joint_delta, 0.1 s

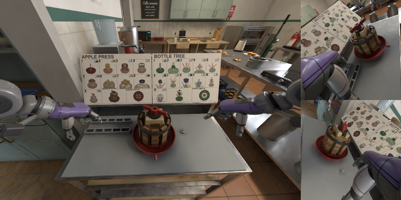R joints 96 109 -79 131 103 -52 -17, 324 -343 198, 0 0 -100, 82 58 0, 72, tips 15 -12 123, 15 106 124, 6 43 74, -10 40 67. L joints 114 70 -95 124 93 -52 -2, 415 168 198, 0 0 -100, -57 82 0, 59, tips 15 4 124, 15 -98 125, 6 -44 74, -10 -40 66. Torso joints 492. Base. Head -12 38. Camera 137 -18 518, 77 -16 -61, -21 -98 0

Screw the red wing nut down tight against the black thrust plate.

done
